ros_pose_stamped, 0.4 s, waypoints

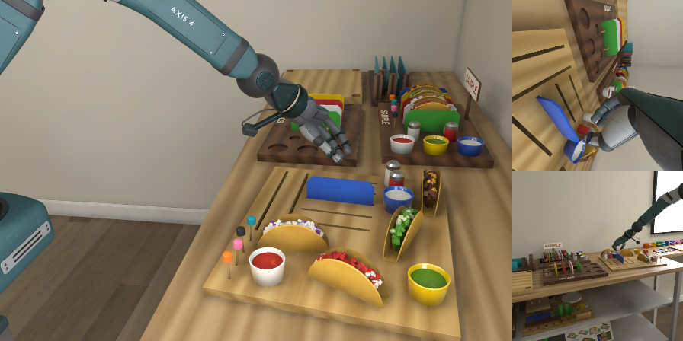R 389 -577 118, -24 -63 -74, 97 -23 -12, 21, tips 15 28 124, 21 65 125, 4 65 125. Base. Camera -396 -578 495, 86 19 -46, 18 -98 -6
pose: {position: {x: 0.3885, y: -0.5767, z: 0.1175}, orientation: {x: 0.718, y: 0.596, z: -0.312, w: 0.177}}
gripper: {position: 0.0213}
thumb: {thumb_x: 0.0155, thumb_y: 0.0284, thumb_z: 0.1243}
index: {index_x: 0.0208, index_y: 0.0647, index_z: 0.1255}
middle: {middle_x: 0.0037, middle_y: 0.0649, middle_z: 0.1248}
base: {forward: 0.0000, left: 0.0000, turn_left: 0.000}

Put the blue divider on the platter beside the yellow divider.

pose: {position: {x: 0.3731, y: -0.5787, z: 0.0658}, orientation: {x: 0.719, y: 0.591, z: -0.319, w: 0.178}}
gripper: {position: 0.0207}
thumb: {thumb_x: 0.0155, thumb_y: 0.0283, thumb_z: 0.1240}
index: {index_x: 0.0208, index_y: 0.0646, index_z: 0.1255}
middle: {middle_x: 0.0037, middle_y: 0.0641, middle_z: 0.1249}
base: {forward: 0.0004, left: 0.0000, turn_left: 0.000}
